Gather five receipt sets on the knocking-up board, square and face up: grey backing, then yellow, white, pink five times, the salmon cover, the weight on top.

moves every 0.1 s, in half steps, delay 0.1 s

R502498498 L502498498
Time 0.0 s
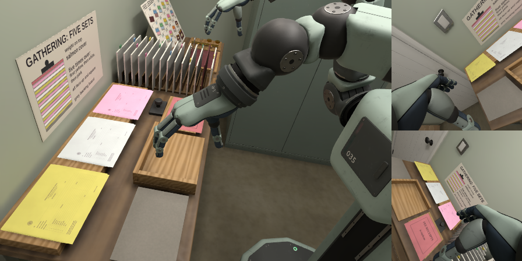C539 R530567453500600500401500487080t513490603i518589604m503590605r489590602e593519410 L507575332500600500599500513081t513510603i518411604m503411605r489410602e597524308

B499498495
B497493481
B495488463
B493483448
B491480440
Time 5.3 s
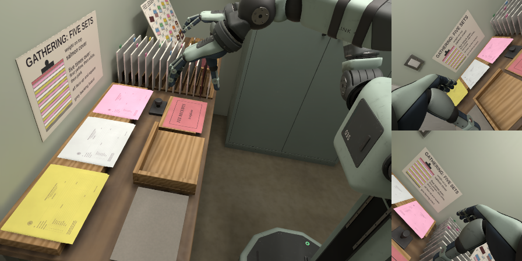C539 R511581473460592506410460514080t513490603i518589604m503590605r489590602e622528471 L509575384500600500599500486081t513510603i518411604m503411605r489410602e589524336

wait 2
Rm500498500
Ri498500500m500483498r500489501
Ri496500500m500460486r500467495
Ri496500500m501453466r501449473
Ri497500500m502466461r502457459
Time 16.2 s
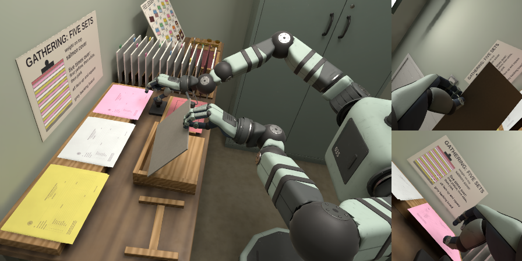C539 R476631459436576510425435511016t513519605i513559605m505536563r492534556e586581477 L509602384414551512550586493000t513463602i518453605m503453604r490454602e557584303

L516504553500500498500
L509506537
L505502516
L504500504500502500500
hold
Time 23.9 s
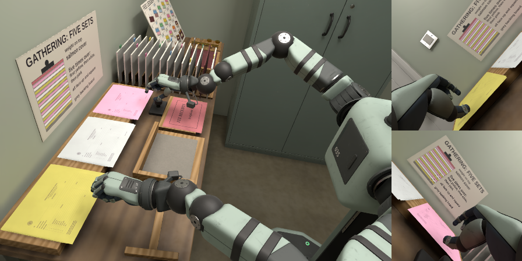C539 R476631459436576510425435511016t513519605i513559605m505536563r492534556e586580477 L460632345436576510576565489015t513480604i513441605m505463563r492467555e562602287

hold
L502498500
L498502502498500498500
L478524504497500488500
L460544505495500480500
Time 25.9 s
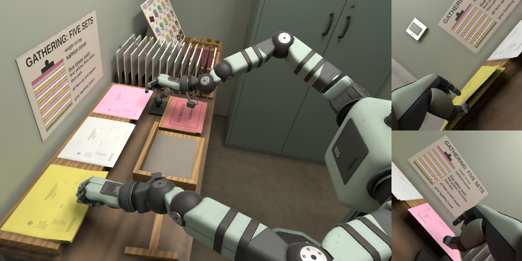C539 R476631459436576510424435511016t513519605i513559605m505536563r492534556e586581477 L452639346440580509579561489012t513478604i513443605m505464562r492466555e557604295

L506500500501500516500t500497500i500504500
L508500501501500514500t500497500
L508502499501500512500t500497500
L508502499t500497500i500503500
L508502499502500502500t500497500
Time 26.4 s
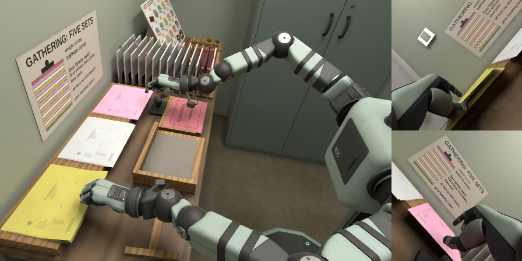C539 R476631459436576510424435511016t513519605i513559605m505536563r492534556e586581477 L453639345430571509570570489005t513473604i513447605m505463562r492466556e558607293

Lt500497500i500503500
L502496500t499497500i500503500
L500488502t499497500i500503500
L500478502t499496500i500504500
L498468502t500496500i500504500
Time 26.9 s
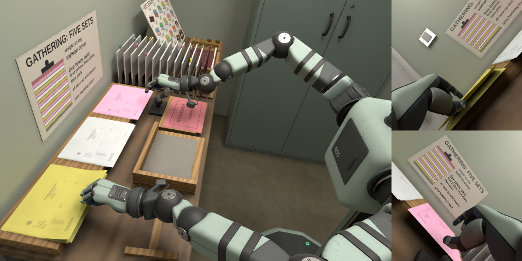C539 R476631459436576510424435511016t513519605i513559605m505536563r492534556e586581477 L453638345430571510570571490000t512469604i513451605m505463562r492466556e559607292

L496466500t500496500i500504500
L498478500t500496500i500504500
L500492500t500496500i500504500
Lt500495500i501505499
Lt500494499i501507498
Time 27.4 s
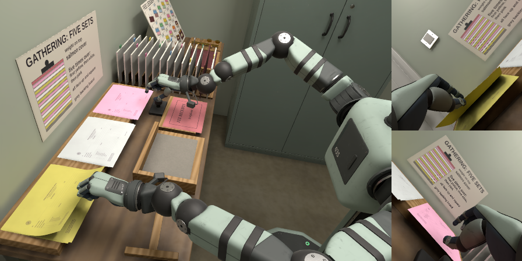C539 R476631459436576510424435511016t513519605i513559605m505536563r492534556e586581477 L452633345430571510570571490000t512465605i514454606m505463562r492466556e559604293

Lt501494499i501505499
Lt501494498i501506498m500500498r500500498
L504498500i501507498m500500497
L504498502t501493498r500500497
Lt501496498i500502499
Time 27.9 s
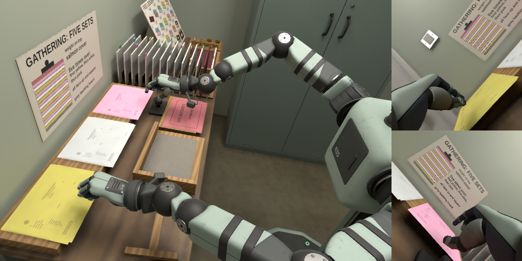C539 R476631459436576510424435511016t513519605i513559605m505536563r492534556e586581477 L453633346430571510570571490000t512465605i514457605m505463560r492466554e559604293

Li500503499r500500499
Lm500500501r500500501
Li500502500
Lt501494498i500503499
Lt501493498i501505498
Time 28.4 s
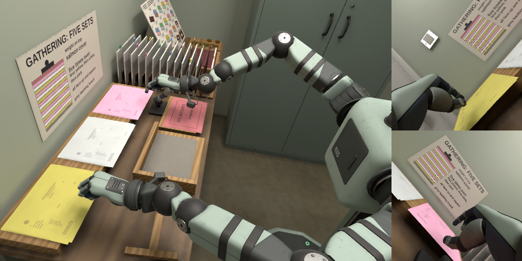C539 R476631459436576510424435511016t513519605i513559605m505536563r492534556e586581477 L453633346430571510570571490000t512466605i514457606m505463560r492466554e558604293

Lt501493498i501506498m500500499r500500499
L508496499t501496499i501503499
L518490497498500498500t501504500i500495501m500500501r500500501
L529488494498500494500t501513500i499486501m500500502r500500502e507498482
L534492495499500490500t500516500i498484500
L531498494499500490500
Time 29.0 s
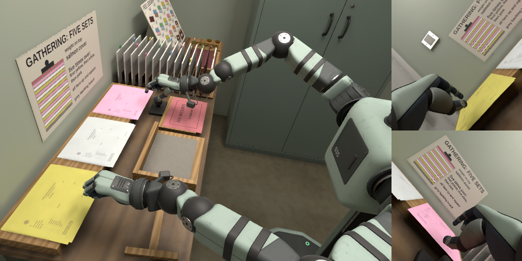C539 R476631459436576510425435511016t513519605i513559605m505536563r492534556e586580477 L457631345432573509572568490003t513472605i514449606m505463561r492466554e560603290

L518502497499500492500m500500501r500500501
L508506499498500494500
L504502500t501500500
hold
hold
hold
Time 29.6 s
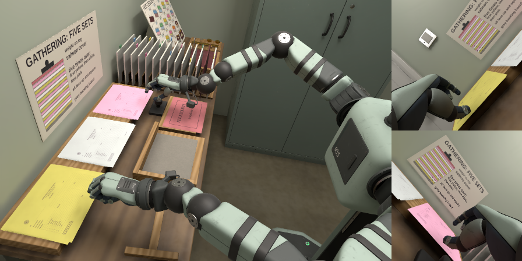C539 R476631459436576510424435511016t513519605i513559605m505536563r492534556e586581477 L460632345436577509576564489017t513481605i512440606m505463562r492466556e561602288

L488502503t500495500i500505500
L473508506500498500500t500494500i500506500
L465516509t500494500i500506500
L465520507t500495499i501505499m500500499r500500499
L471522506t500499500i500502500m499500500r499500500
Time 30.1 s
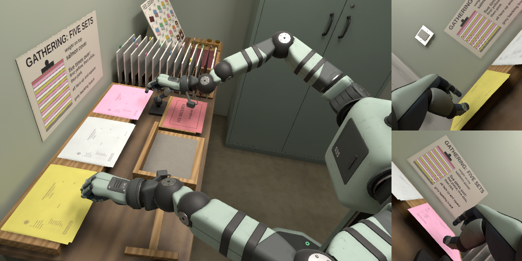C539 R476631459436576510424435511016t513519605i513559605m505536563r492534556e586581477 L454635346437577508576564490008t513475605i513446606m505463562r492466556e559603292

L482520503t500499500m500500501r500500501
L492518501m500500501r500500501
L500516500
L506510498
L508504499
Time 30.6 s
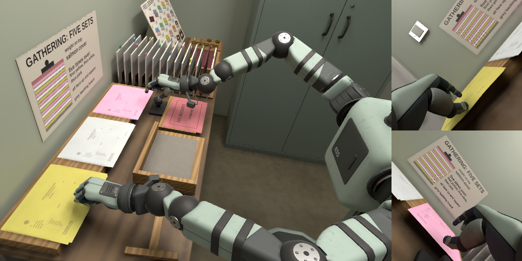C539 R476631459436576510424435511016t513519605i513559605m505536563r492534556e586580477 L450641347437577508576564489006t513474605i513447606m505463563r492466556e556606297

L510500499
L510498499
L510496499
L510498499
L510498499
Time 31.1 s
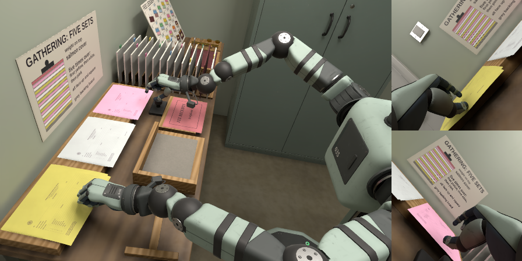C539 R476631459436576510425435511016t513519605i513559605m505536563r492534556e586580477 L452641346436577508576564490006t513474605i513447606m505463563r492466556e557606296

L510496499
L510494499
L510488499t500501500
L522476498t500503500i500497500e507498484
L534466495t500501500i500500499
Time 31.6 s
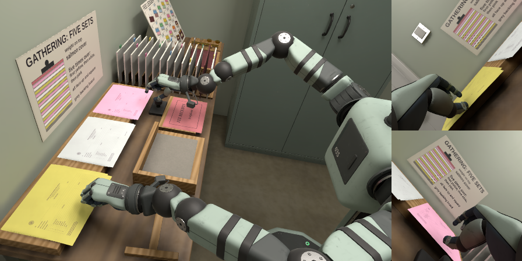C539 R476631459436576510424435511016t513519605i513559605m505536563r492534556e586581477 L454639346436577508576564490006t513474605i513447606m505463563r492466556e558605294

L541466493t500503500i500497500
L536468495t500506500i500494500m500500499
L522482498
L508494499
L502498500
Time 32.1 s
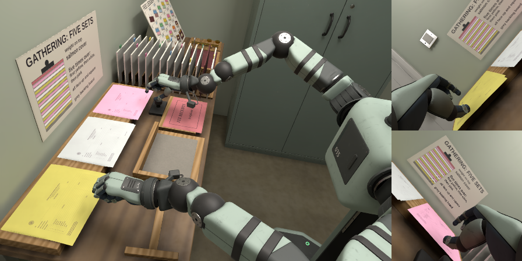C539 R476631459436576510425435511016t513519605i513559605m505536563r492534556e586580477 L462632345436577508576564490016t513480605i513441606m505463562r492466556e562602287

L502498500
L498502500
L474522498499504490500
L454542499498508478500
L462546501498506476500
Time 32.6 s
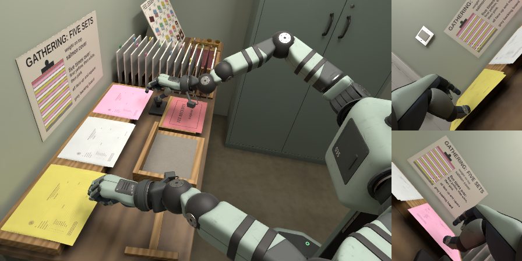C539 R476631459436576510425435511016t513519605i513559605m505536563r492534556e586581477 L458636344441580509579560488017t513481605i513440606m505463562r492466556e561602289

L484538501497504482500
L488520501497502490500
L486504503
L490496503
L496494502
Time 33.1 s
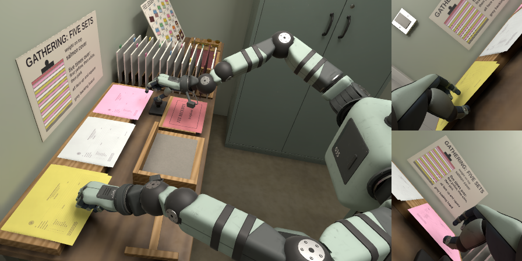C539 R476631459436576510425435511016t513519605i513559605m505536563r492534556e586580477 L452643345451587509585550484017t513481605i513440606m505463562r492466556e556603298

L500490500
L504486498
L504484498
L504482500502500502500t500497500i500503500
L506484500503500510500t500495499i500504499r500500499e503512490
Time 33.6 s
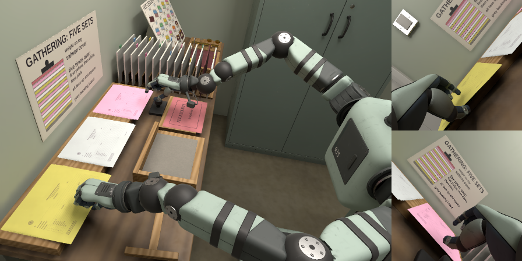C539 R476631459436576510425435511016t513519605i513559605m505536563r492534556e586580477 L452640345451587509585550485017t513481605i513440606m505463562r492466556e556602298

L508490499503500518500t500494499i500505499m500500498r500500497
L508496497505498520500t500497500i500503500m500500501r500500499
L510498497505498520500t500499500i500501500m500500501
L508500499503500518500t500498500i500503500m500500499r500500499
L506500498503500516500t500499500i500502500m500500501r500500501
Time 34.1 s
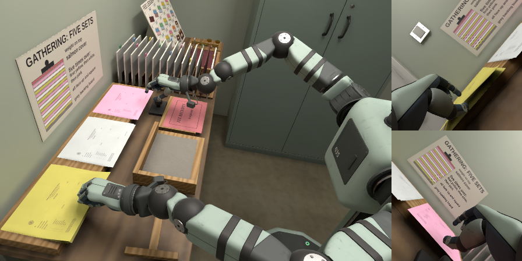C539 R476631459436576510424435511016t513519605i513559605m505536563r492534556e586581477 L453638345438577511576563487009t513476604i513445605m505464562r492466555e558605293

L508502501503502514500t500497500i500504500m500500501
L508502499501500512500t500497500i500504500m500500501
L508502499t500496500i500504500
L508504499i500504500
L506502498t500497500i501504500
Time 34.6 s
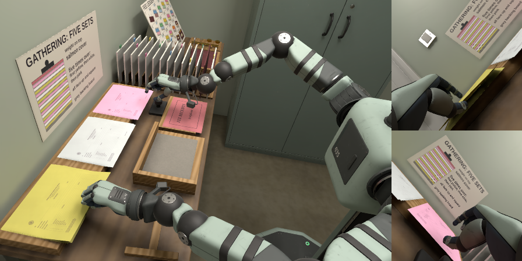C539 R476631459436576510424435511016t513519605i513559605m505536563r492534556e586581477 L454639345430571512570571488002t513472604i513450605m505464562r492466555e559608291

L504496500t500497500i501505500
L502486500t500496500i501505500
L500478500i500505500
L496470502t499496500i500505499
L494466504t499496500i500505499
